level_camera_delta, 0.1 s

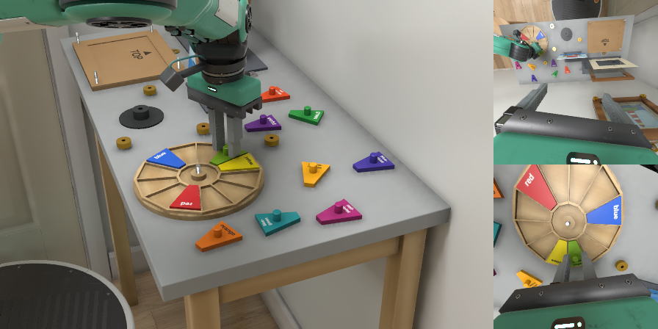R -45 551 918, 0 100 -1, -76 1 65, 23. L -58 75 1182, 0 100 0, -13 0 99, 110. Camera 1383, -1 54 84, 100 2 0

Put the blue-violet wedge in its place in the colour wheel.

R504488499500501499500 L500500500500500500500
